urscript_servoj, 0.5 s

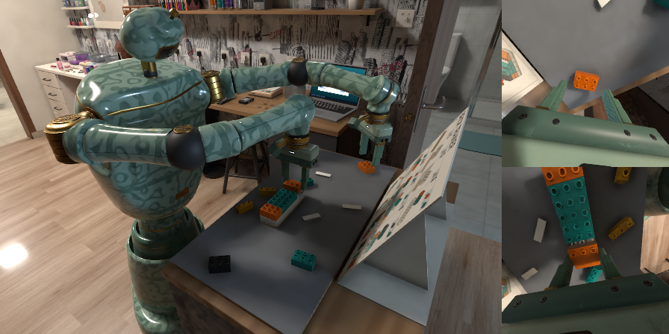R joints 107 -11 -88 61 -125 113 124, 521 114 64, -1 0 -100, -100 -2 1, 47. L joints 115 40 -107 57 135 -104 95, 647 373 61, 0 0 -100, -74 68 0, 66. Torso joints 209. Base. Camera 856 -522 544, -52 68 -51, 81 59 -5
servoj([1.8656, -0.1989, -1.5416, 1.0682, -2.1869, 1.9753, 2.1728]) # right
rq_move(147) # right
servoj([2.0078, 0.6998, -1.8761, 0.9995, 2.3540, -1.8094, 1.6657]) # left
rq_move(101) # left
set_torso([0.209])
set_base([0.000, 0.000, 0.0000])

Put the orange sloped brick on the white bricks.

servoj([1.8516, -0.1750, -1.5504, 1.1015, -2.1957, 1.9697, 2.1936]) # right
rq_move(170) # right
set_base([0.000, 0.000, 0.0002])
